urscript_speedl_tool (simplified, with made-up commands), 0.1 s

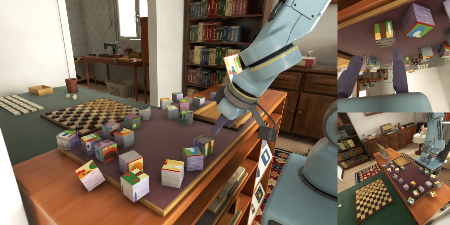R 115 202 446, -33 88 33, -71 -1 -70, 52. Base. Camera 309, 0 34 94, 100 0 0

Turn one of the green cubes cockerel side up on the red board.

speedl(in_tool([0.043, 0.000, 0.082, 0.00, 0.00, 0.00]), a=5)
rq_move(70)
set_base([0.000, 0.000, 0.00])
